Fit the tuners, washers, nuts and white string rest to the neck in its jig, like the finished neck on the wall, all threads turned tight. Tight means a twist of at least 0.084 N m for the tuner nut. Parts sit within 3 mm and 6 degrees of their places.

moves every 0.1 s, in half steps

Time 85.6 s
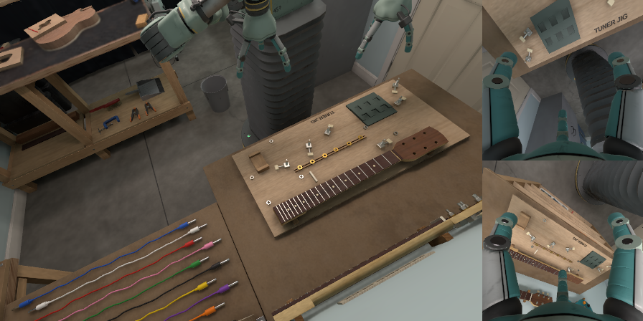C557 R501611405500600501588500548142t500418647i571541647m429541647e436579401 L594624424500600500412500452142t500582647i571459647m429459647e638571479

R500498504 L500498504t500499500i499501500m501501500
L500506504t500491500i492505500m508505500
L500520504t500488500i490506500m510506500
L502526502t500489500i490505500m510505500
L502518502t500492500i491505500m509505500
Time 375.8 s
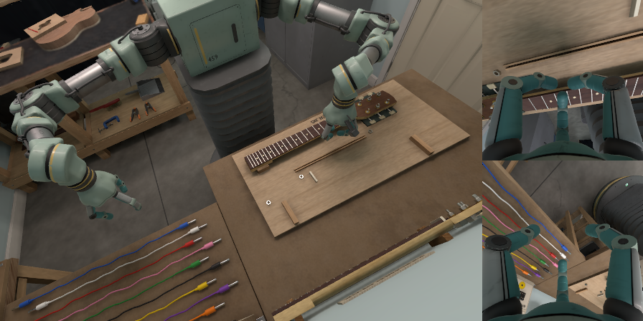C557 R389644312500600500571500570080t500452647i542524647m458524647e344593366 L552665368500600500426500433018t500517632i515491633m485491632e590617426

L396498413500442500500e428490386
L396498413498440500500e421488392
L396498413498442502500e415486398
L396498413498440502500e407490403
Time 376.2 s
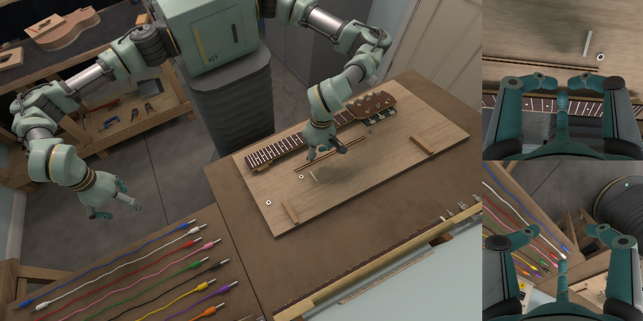C557 R389644312500600500571500570080t500452647i542524647m458524647e344593366 L534666352500600500453500411018t500517632i515491633m485491632e577615407

L396498413498442502500e401484407
L394498412498442500500e392484412
L394498412498442500500e382482416
L394496412498442500500e374484423
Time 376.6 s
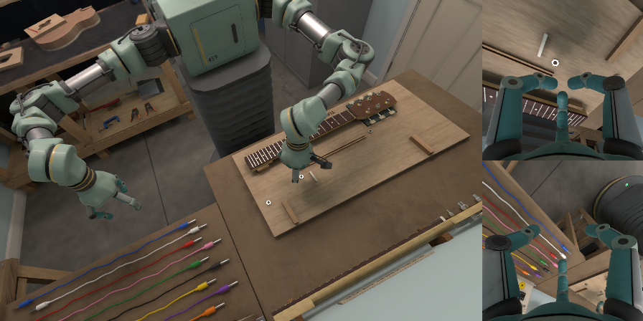C557 R389644312500600500571500570080t500452647i542524647m458524647e344593366 L516666337500600500486500401018t500517632i515491633m485491632e560612392

L398498415500442500500e363488431
L404504419498444500500e363486441
L414514427498448500500e362490451
L437524449498460500500
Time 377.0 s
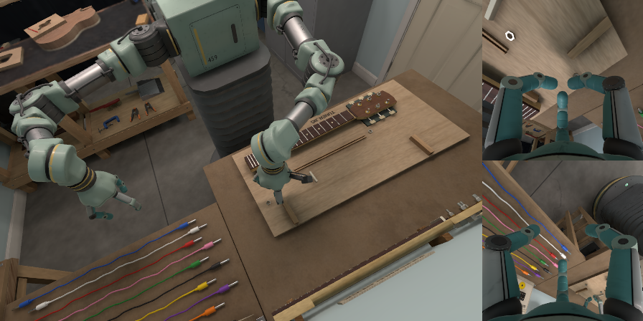C557 R389644312500600500571500570080t500452647i542524647m458524647e344593366 L499667322500600501520501402018t500517632i515491633m485491632e537609382

L463532470498472500500
L487526489498484500500
hold
hold
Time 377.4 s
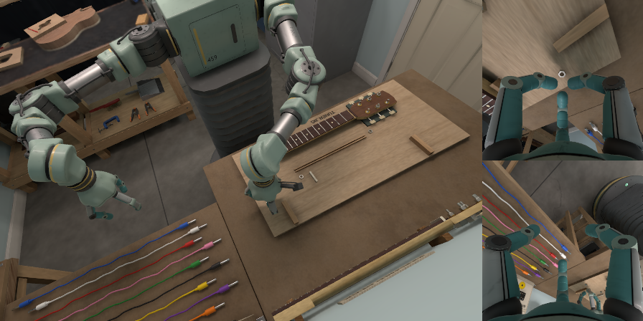C557 R389644312500600500571500570080t500452647i542524647m458524647e344593366 L494672318500600500532500405018t500517632i515491633m485491632e528611380

hold
hold
hold
hold
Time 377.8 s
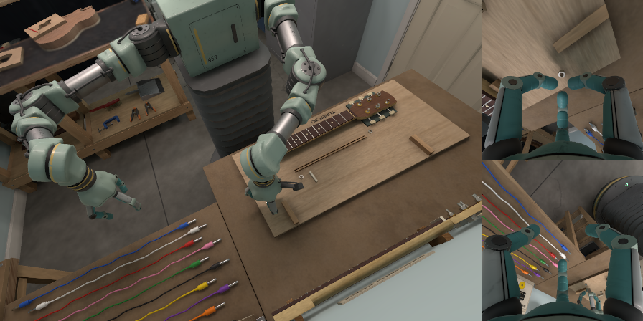C557 R389644312500600500571500570080t500452647i542524647m458524647e344593366 L494672318500600500532500405018t500517632i515491633m485491632e528611380

hold
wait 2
L504496506
hold
hold
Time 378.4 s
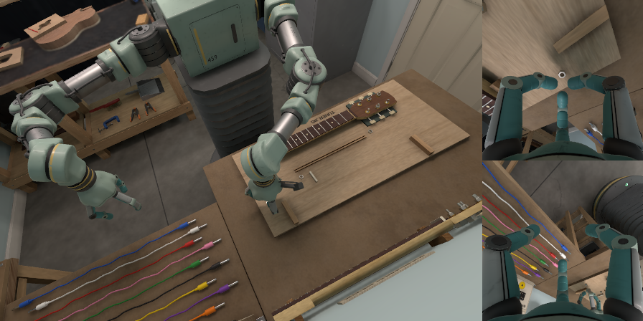C557 R389644312500600500571500570080t500452647i542524647m458524647e344593366 L494672318500600500532500405018t500517632i515491633m485491632e529611380

hold
hold
L502512506500494500500
L504528506500488500500e490510499
L504540506500488502500
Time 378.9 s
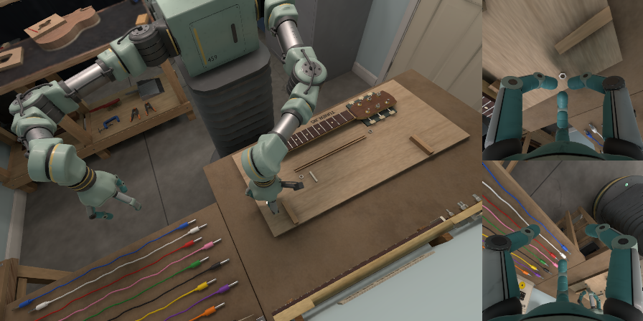C557 R389644312500600500571500570080t500452647i542524647m458524647e344593366 L494673318500600500535500406018t500517632i515491633m485491632e529612380

L504542504
L502536504
L502528504
L500516504
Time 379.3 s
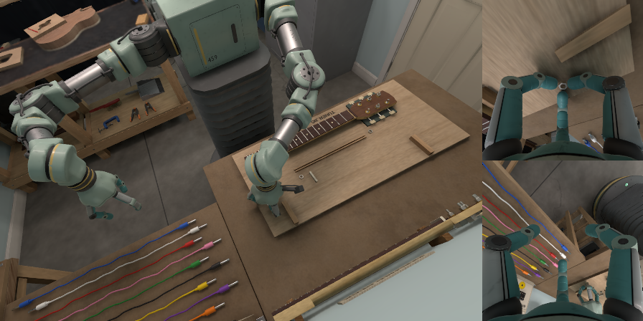C557 R389644312500600500571500570080t500452647i542524647m458524647e344593366 L494680318499600500538500407018t500517632i515491633m485491632e528616381

Lt500496500i496502500m503502500
Lt500495500i496503500m504502500
hold
Lt500496500i496503500m504502500
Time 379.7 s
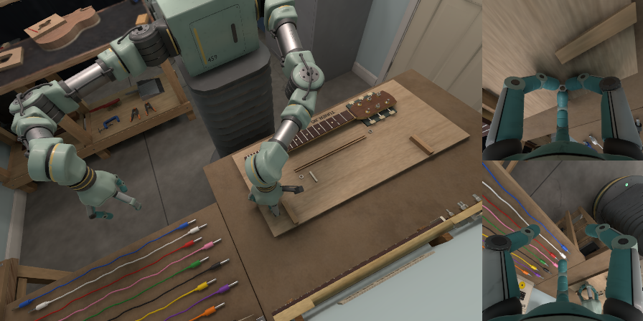C557 R389644312500600500571500570080t500452647i542524647m458524647e344593366 L494681319500600500538500407012t500513632i512493632m488493632e528616381

Lt500501500i496503500m499500500
Lt500499499i498501498m502502498
Li498501498
Lt500497499i498501498m504502498
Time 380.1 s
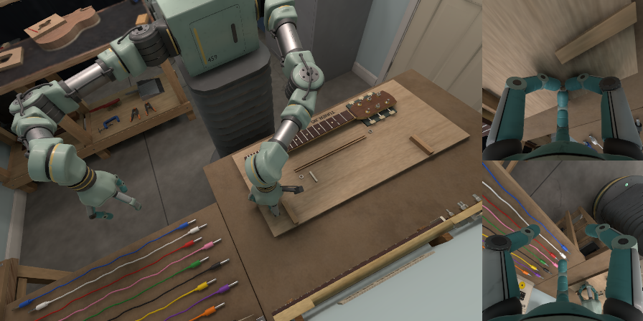C557 R389644312500600500571500570080t500452647i542524647m458524647e344593366 L494681318500600500538500407010t500513632i511494632m488493632e528616381

Lt500498499
Lm503501499
hold
hold
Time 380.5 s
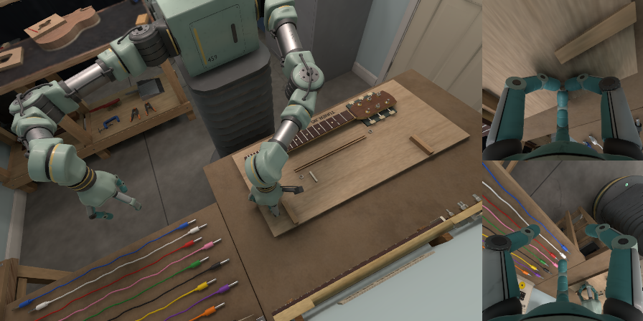C557 R389644312500600500571500570080t500452647i542524647m458524647e344593366 L494681318500600500538500407010t500512632i511494632m489493632e528616381

L502492504
L502482506500498500500
L504458506500492500500
L509434510500480500500
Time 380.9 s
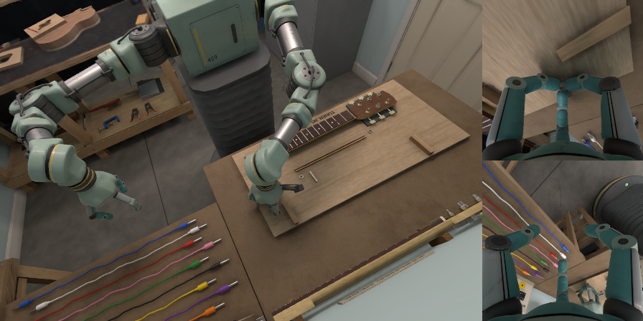C557 R389644312500600500571500570080t500452647i542524647m458524647e344593366 L494678319500600500540500408010t500512632i511494632m489493632e529615381

L535422530500456500500
L563422551500434500500
L594444571500418500500
L608464582500412500500
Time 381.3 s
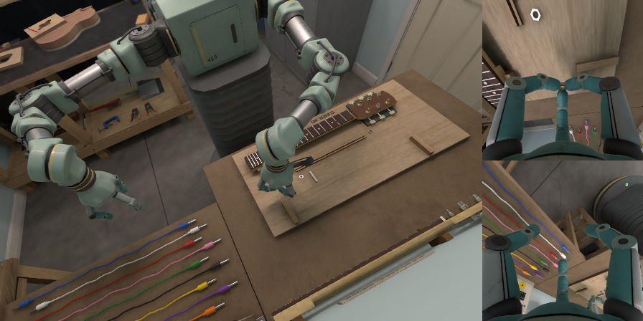C557 R389644312500600500571500570080t500452647i542524647m458524647e344593366 L505666326500600499571499430010t500512632i511494632m489493632e544610384

L614484588502410500500e623512562
L612492588502410500500
L612494588502412500500e608512576
L612496588502412500500e602510581
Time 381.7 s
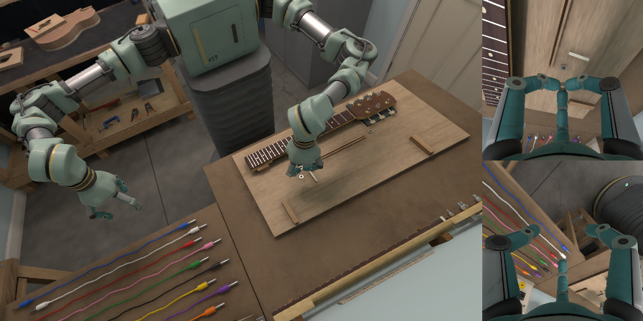C557 R389644312500600500571500570080t500452647i542524647m458524647e344593366 L525665341500600499597500475010t500512632i511494632m489493632e565613396

L612496588502412500500e596510587
L612498588502412500500e587516593
L612498586500412500500e579518596
L614498586500412500500
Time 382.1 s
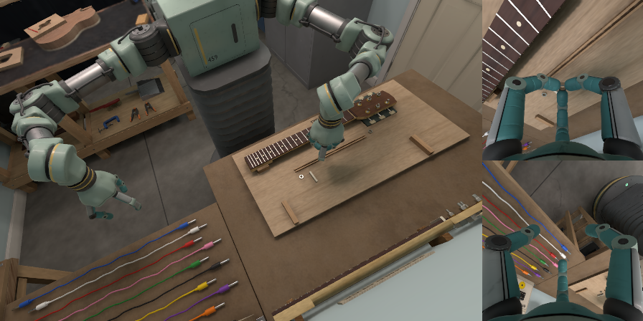C557 R389644312500600500571500570080t500452647i542524647m458524647e344593366 L544665355500600499596500527010t500512632i511494632m489493632e581615412

L614496586500410500500e569506604
L614496586502410500500m502503498e563498603
L612498586502412500500
L612498586502412500500
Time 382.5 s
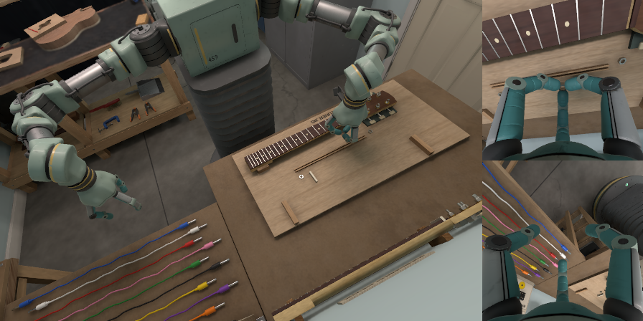C557 R389644312500600500571500570080t500452647i542524647m458524647e344593366 L563665369500600500569500572010t500512632i511494632m489494632e593616430

L612498588500412500500
L614496588500412500500
L614496588500412500500
L614496586500412500500
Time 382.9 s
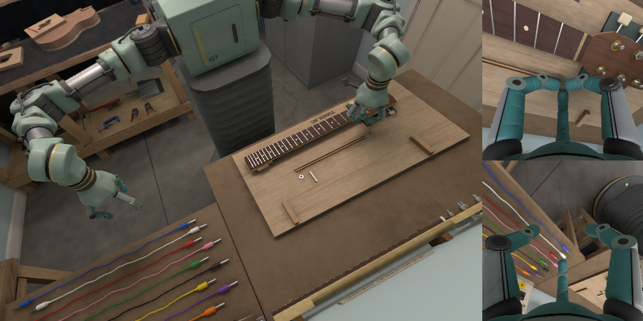C557 R389644312500600500571500570080t500452647i542524647m458524647e344593366 L583665384500600500524500597010t500512632i511494632m488494632e599616450

L612498586500412500500
L612498586500412500500
L608498582502416500500m503501498
L598496575502422498500
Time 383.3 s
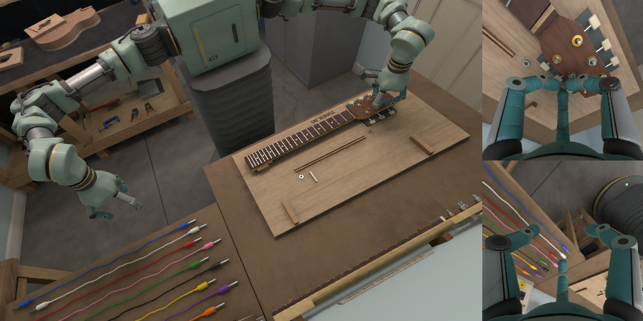C557 R389644312500600500571500570080t500452647i542524647m458524647e344593366 L602665398499600500473500596010t500512632i511494632m489494632e602615467

L577500560500440498500
L554502543500458498500
L529504524500478500500
L511500511500490500500
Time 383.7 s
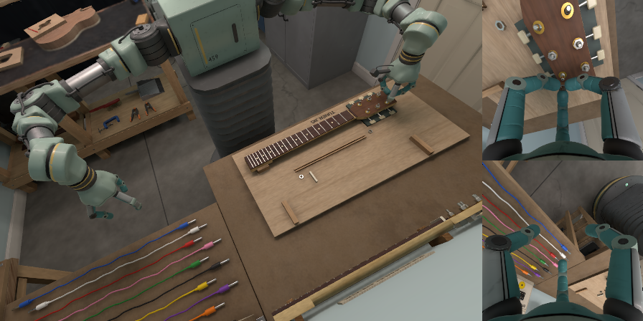C557 R389644312500600500571500570080t500452647i542524647m458524647e344593366 L611665405500600500450500587010t500512632i511494632m489494632e602613474

hold
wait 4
L498498502
hold
L498502502
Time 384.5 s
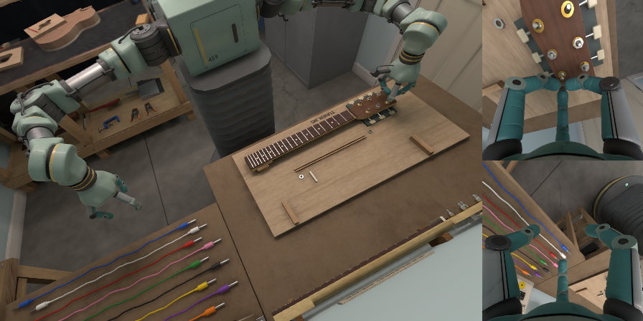C557 R389644312500600500571500570080t500452647i542524647m458524647e344593366 L611665405500600500450500586010t500512632i511494632m489494632e602613475

L496508502
L496512502
L496512502
L498510502
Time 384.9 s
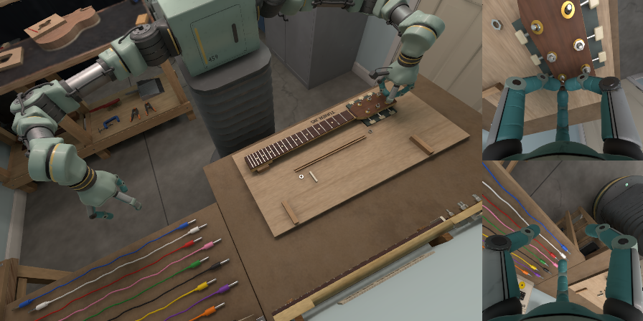C557 R389644312500600500571500570080t500452647i542524647m458524647e344593366 L611667405500600500450500586010t500512632i511494632m489494632e602614475

L500510502
L500508502
L500508502
L498508502
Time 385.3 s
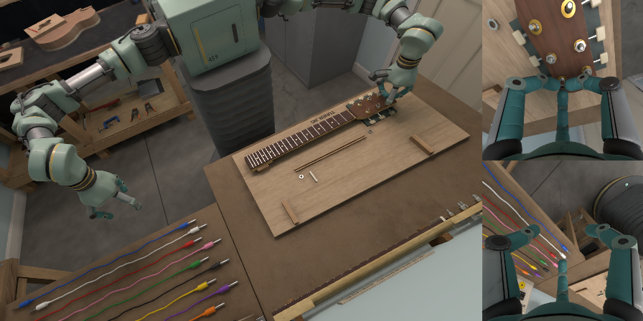C557 R389644312500600500571500570080t500452647i542524647m458524647e344593366 L611669405500600500450500586010t500512632i511494632m489494632e602615475

L498508502i499502499m502501499
L498508502
L500506502
L500506502
